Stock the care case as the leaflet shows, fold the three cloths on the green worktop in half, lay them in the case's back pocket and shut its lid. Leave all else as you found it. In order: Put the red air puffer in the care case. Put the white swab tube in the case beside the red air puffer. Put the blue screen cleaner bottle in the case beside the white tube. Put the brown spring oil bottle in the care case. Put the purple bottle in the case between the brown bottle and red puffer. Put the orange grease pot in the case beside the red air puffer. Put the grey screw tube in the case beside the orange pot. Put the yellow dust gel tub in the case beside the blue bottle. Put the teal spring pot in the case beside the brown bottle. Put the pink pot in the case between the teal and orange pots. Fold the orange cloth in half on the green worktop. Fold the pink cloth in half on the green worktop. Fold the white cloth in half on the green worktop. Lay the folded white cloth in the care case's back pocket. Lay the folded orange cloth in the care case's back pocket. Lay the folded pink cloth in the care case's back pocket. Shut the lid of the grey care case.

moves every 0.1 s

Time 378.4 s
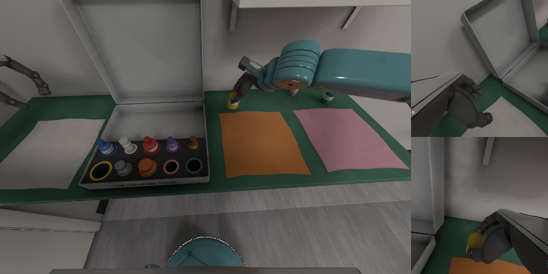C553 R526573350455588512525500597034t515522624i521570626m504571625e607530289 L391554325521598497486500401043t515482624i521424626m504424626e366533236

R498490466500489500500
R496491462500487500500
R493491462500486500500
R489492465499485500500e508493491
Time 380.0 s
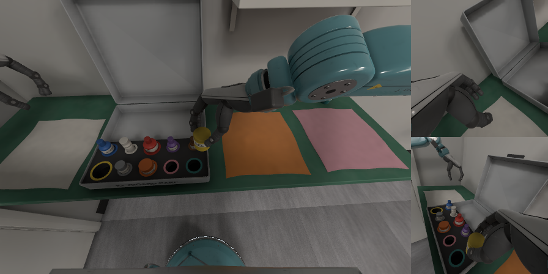C553 R497560299463588472440500580034t515522624i521570626m504571625e605521289 L391555325521598497486500401043t515482624i521424626m504424626e366533236

R457495481500486500500
R453497485500488500500
R451498489500489501500e452496520
R450499493500491501500e450496516
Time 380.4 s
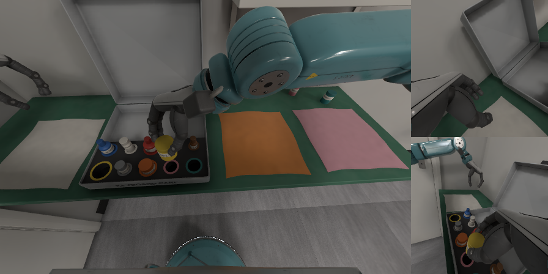C553 R477558293469588465426500568034t515522624i521570626m504571625e586519299 L391554325521598497486500401043t515482624i521424626m504424626e366533236

R449500495500492500500e449498513
R450500495500493500500e448500509
R451500496500493501500e452504506
R453499496501493501500e454504502
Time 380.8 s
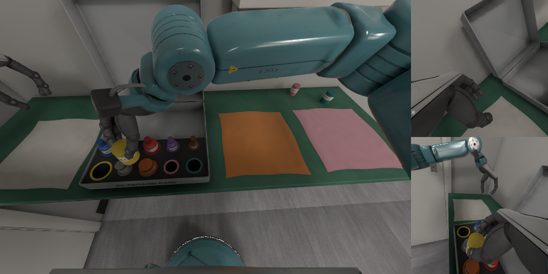C553 R455559290473588462419501559034t515522624i521570626m504571625e564519303 L391554325521598497486500401043t515482624i521424626m504424626e366533236

R457500496501494501500e457503499
R461501497500495501500
R465502498500495501500
R470506499500496501500
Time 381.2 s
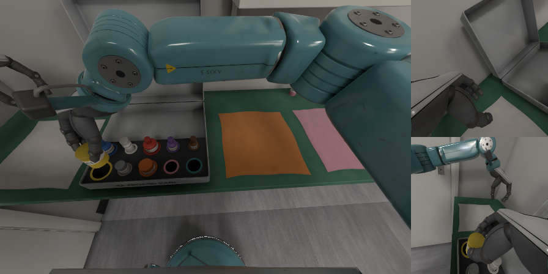C553 R439559288476588460414500551034t515522624i521570626m504571625e546521302 L391555325521598497486500401043t515482624i521424626m504424626e366533236

R477513499501497500500
R486517499
R494518499
R498516500500500501500
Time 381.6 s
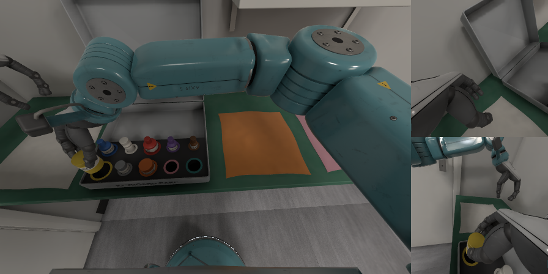C553 R434567288477589460413500550034t515522624i521570626m504571625e539526301 L391555325521598497486500401043t515482624i521424626m504424626e366533236

R500514500
R500510500
R501507500
hold
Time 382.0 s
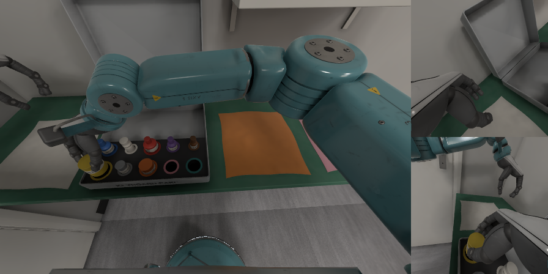C553 R434571288477589460413500550034t515522624i521570626m504571625e539528301 L391555325521598497486500401043t515482624i521424626m504424626e366533236

hold
hold
R499500500
R498501500501500499500m499496498
R498503500
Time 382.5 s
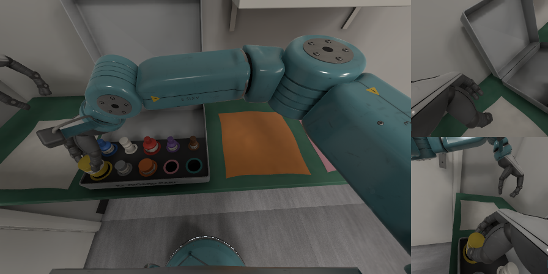C553 R433571288477589460413500550034t515522624i521570626m504571625e539528301 L391555325521598497486500401043t515482624i521424626m504424626e366533236

R499503500
R500503500
R500502500
R500502500
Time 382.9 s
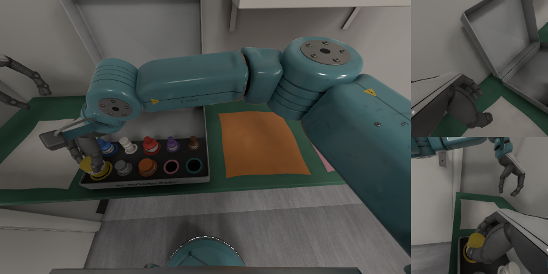C553 R433572288478589460413500550033t515522624i521569625m503571625e538529301 L391555325521598497486500401043t515482624i521424626m504424626e366533236

R500503500
R500504500
R500504500
R500505500
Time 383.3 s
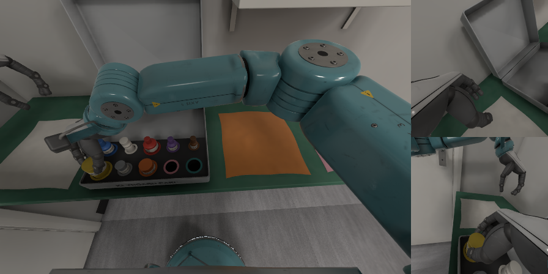C553 R433574288477589460413500550033t516522624i521569625m503571625e538529301 L391555325521598497486500401043t515482624i521424626m504424626e366533236

R501505500
R501506500
R500506500
R500505500
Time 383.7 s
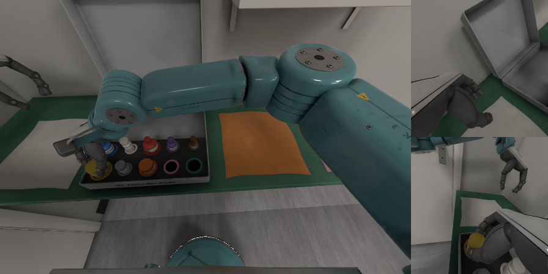C553 R433576288478589460413500550033t516522624i521569625m503571625e538531301 L391555325521598497486500401043t515482624i521424626m504424626e366533236

R500503500
R500502500
R500502500
hold
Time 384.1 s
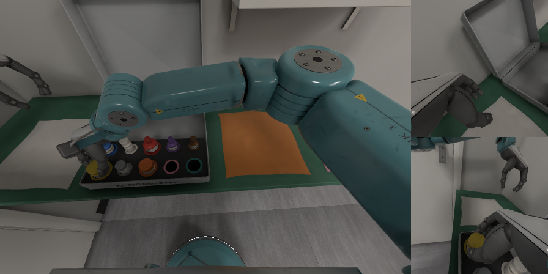C553 R433577288478589460413500550033t516522624i521569625m503571625e538531301 L391555325521598497486500401043t515482624i521424626m504424626e366533236

hold
hold
Rt500505499i500497499m500498500
Rt501500500i500499500m500499500
Rt500499500i500501500m500501500
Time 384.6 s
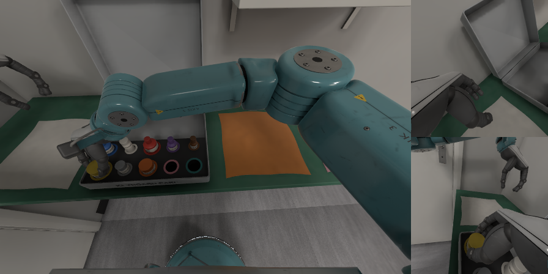C553 R433577288478589460413500550035t516520624i521570626m503571625e538531301 L391555325521598497486500401043t515482624i521424626m504424626e366533236

Rt500499500i500502500m500502500
Rt500498500i500503500m500503500
Rt500497500i500503500m500503500
Rt500495500i500507500m500505500
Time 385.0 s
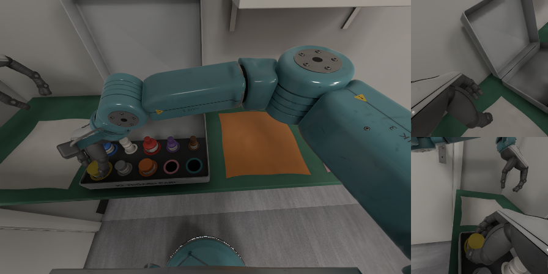C553 R433577288477589460413500550041t516518624i521573626m503574625e538531301 L391555325521598497486500401043t515482624i521424626m504424626e366533236

Rt499497500m501504500
hold
hold
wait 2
R500496500t500498500i500501500m500502500
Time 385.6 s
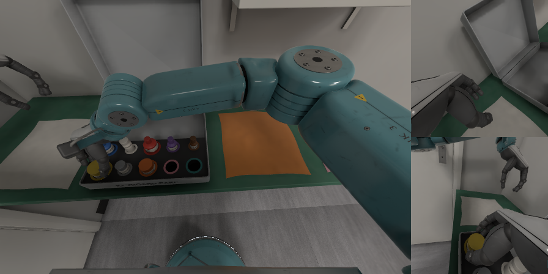C553 R433577288478589460413500550048t515516624i521579626m504578625e538531301 L391555325521598497486500401043t515482624i521424626m504424626e366533236

R500490500
R500482500
R501476501
R507471502500502500500
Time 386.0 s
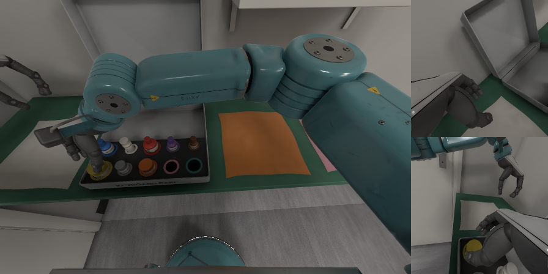C553 R434569288477589461413500550051t515514624i522579626m504580625e539528301 L391555325521598497486500401043t515482624i521424626m504424626e366533236

R517469505500504500500
R532479508500506500500
R546492512500509500500
R553498514500511500500e554490504
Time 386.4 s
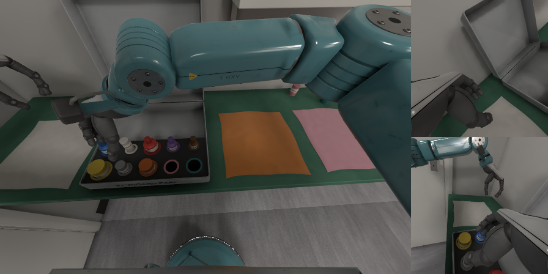C553 R449561293472589464420499560051t515514624i522579626m504580625e552521303 L391555325521598497486500401043t515482624i521424626m504424626e366533236

R554500514499511500500e555492500
R553501514499511500500e554495496
R554502514499511500500
R554502514500510499500
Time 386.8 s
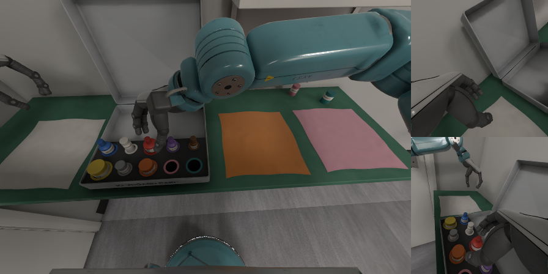C553 R472561299466589469431499572051t515514624i522579626m504580625e576519302 L391555325521598497486500401043t515482624i521424626m504424626e366533236

R554502515500510499500
R553501515499511500500
R554501514499511500500e549503476
R554501514500511499500e547501472
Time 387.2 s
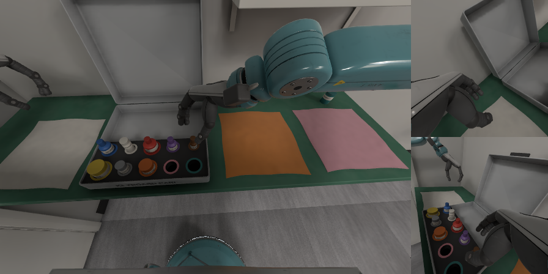C553 R495562305461588474444499583051t515514624i522579626m504580625e599521294 L391555325521598497486500401043t515482624i521424626m504424626e365533236

R553501514500511499500e545504469
R553501514499511499500e541507467
R553501514499511500500e538509464
R553501515500511500500e534508462
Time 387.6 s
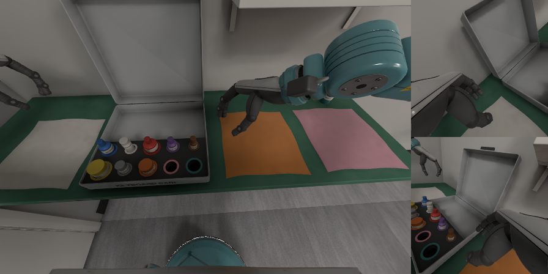C553 R518562312457588481458499591051t515514624i522579626m504580625e617524279 L391554325521598497486500401043t515482624i521424626m504424626e366533236

R552502516500511499500e531509462
R552503516500512499500e525509463
R552503516500512500500e521507463
R552503517500513500500e518508465
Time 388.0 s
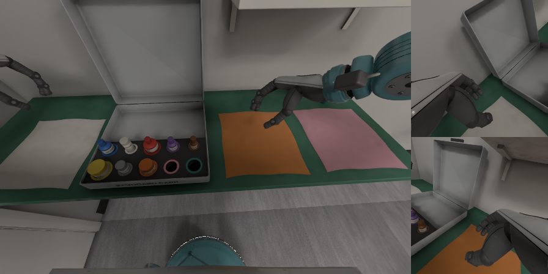C553 R541563319454588489475499597051t515514624i522579626m504580625e629528262 L391555325521598497486500401043t515482624i521424626m504424626e366533236

R552503517500513499500
R552505517500513499500
R551504517500513500500
R551504517500513500500
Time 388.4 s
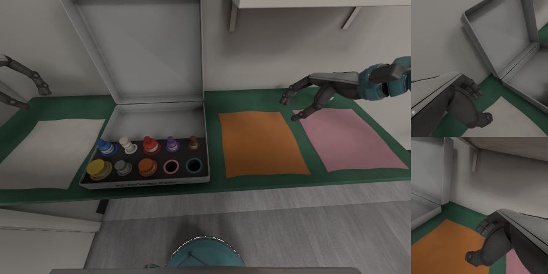C553 R563565327453588498495499600051t515514624i522579626m504580625e634531249 L391554325521598497486500401043t515482624i521424626m504424626e365533236

R552504518500513499500
R552504518500513499500
R551504517500512500500
R551505517500513500500
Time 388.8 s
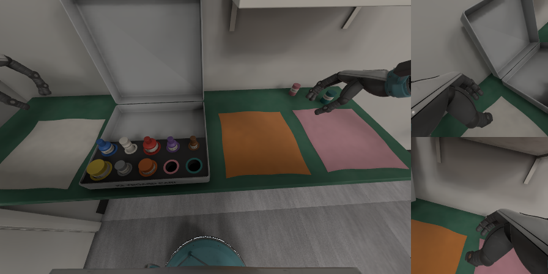C553 R585566335453588507513500599051t515514624i522579626m504580625e636533242 L391554325521598497486500401043t515482624i521424626m504424626e366533236

R551504517500513499500
R550504517500513499500
R549504517500513500500
R547504516500512500500
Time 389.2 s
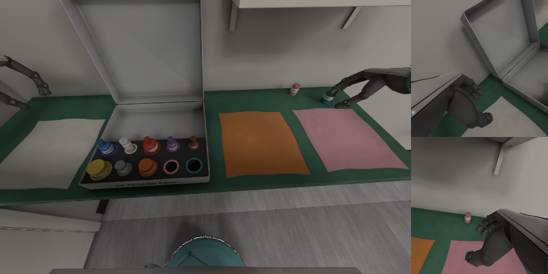C553 R607568343455588515532500595051t515514624i522579626m504580625e636534241 L391554325521598497486500401043t515482624i521424626m504424626e366533236

R543504515500511499500
R538504516501510499500
R532504519501508499500
R524505522500506500500e497494518
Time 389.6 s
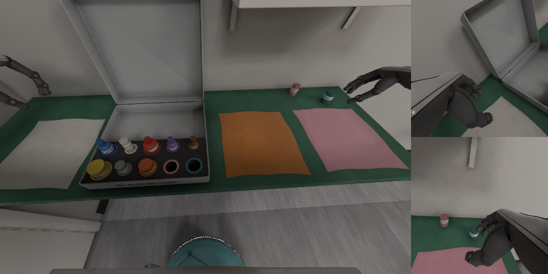C553 R623570351458588521544500590051t515514624i522579626m504580625e635534245 L391554325521598497486500401043t515482624i521424626m504424626e366533236

R516506524500504500500e494495522
R510505523e494497522
R504507521
R502504518
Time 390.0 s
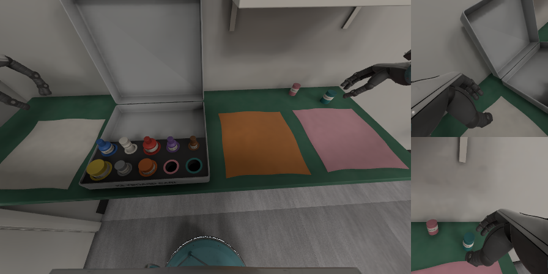C553 R626573360458588522546500589051t515514624i522579626m504580625e633532254 L391554325521598497486500401043t515482624i521424626m504424626e366533236

R501503514
R501502510
R501502507
R500501504
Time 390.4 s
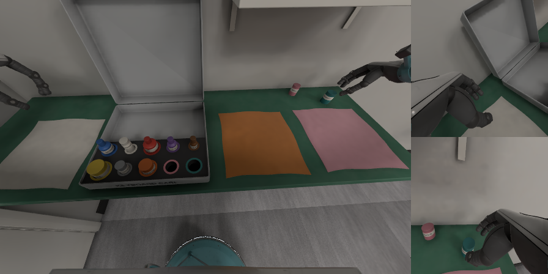C553 R627573364459588522546500589051t515514624i522579626m504580625e631532259 L391554325521598497486500401043t515482624i521424626m504424626e366533236

R500500501
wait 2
R499502501500501500500
R498505501
R495510502
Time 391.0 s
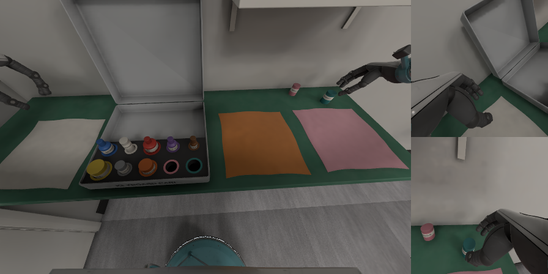C553 R626574365459588522547500588051t515514624i522579626m504580625e631533260 L391554325521598497486500401043t515482624i521424626m504424626e366533236

R494513503
R494513503
R495511503
R496508502
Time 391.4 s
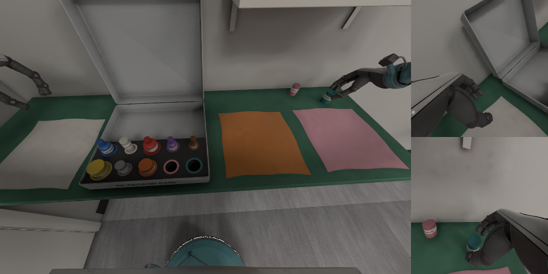C553 R624580366459588522547500588051t515514624i522579626m504580625e630534261 L391554325521598497486500401043t515482624i521424626m504424626e366533236

R498505501
hold
hold
hold
Rt500506500i500495500m500495500
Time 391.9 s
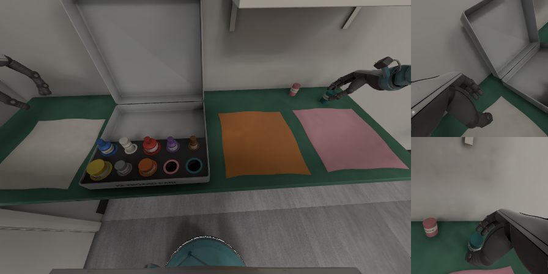C553 R623581366459588522547500588051t515514624i522579626m504580625e630534261 L391554325521598497486500401043t515482624i521424626m504424626e366533236

hold
Ri500495500m500495500
Rt500504500i500494500m500495500
Rt500504500i500494500m500496500
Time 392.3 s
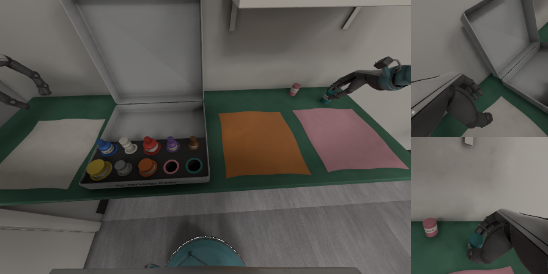C553 R623581366459588522547500588037t515520624i521572626m504573625e630534261 L391554325521598497486500401043t515482624i521424626m504424626e366533236

Rt500504500i500494500m500496500
Rt500504500i500494500m500496500
Rt500504500i500494500m500496500
Rt500504500i500497500m500496500
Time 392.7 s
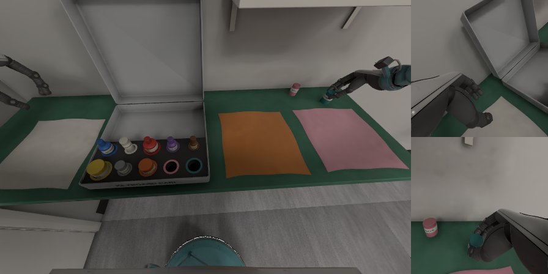C553 R623581366459588522547500588028t515524625i522566626m504568625e630534261 L391554325521598497486500401043t515482624i521424626m504424626e366533236

Rt500499500i500500499m500496501
Rm500495500
Rt500505499i499495499m500500499
Rt501511498i499492499m500500499
Rt500509498i499494499m500501499
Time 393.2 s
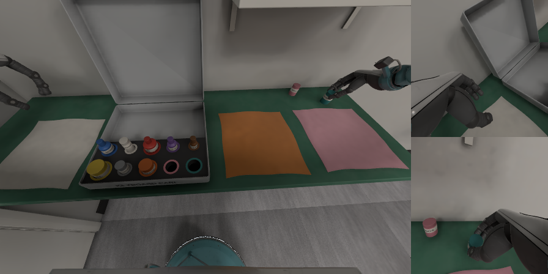C553 R623581366459588522547500588027t515524625i521566626m504566625e630534261 L391554325521598497486500401043t515482624i521424626m504424626e366533236

Rt500509499i500494499m500499500
Rt500508498i500493498
hold
Rm500498499
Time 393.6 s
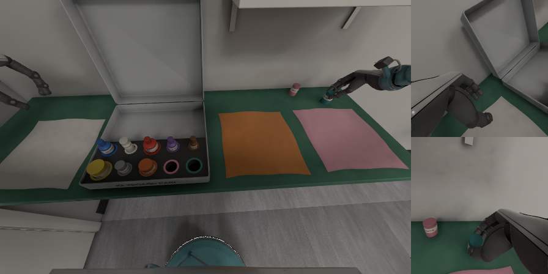C553 R623581366459588522547500588026t515525624i521565626m504566625e630534261 L391554325521598497486500401043t515482624i521424626m504424626e366533236

hold
R500498500
R500495500
R499490499
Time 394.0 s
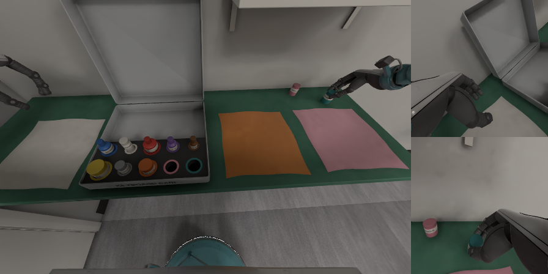C553 R623580366459588522547500588026t515524624i521565625m504566625e630534261 L391554325521598497486500401043t515482624i521424626m504424626e366533236

R498486497
R494485491500498500500
R488488484499496500500
R483492476499494500500
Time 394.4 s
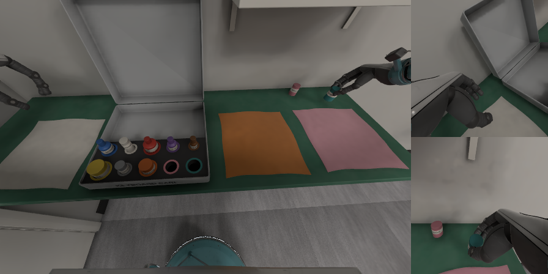C553 R621574362458588521545500589026t514524624i521565625m504566625e631533257 L391554325521598497486500401043t515482624i521424626m504424626e366533236

R479495470500493500500
R476495466500491500500t502509499
R472495463500490501500t502510498i499492498
R468495462499488501500t502512498
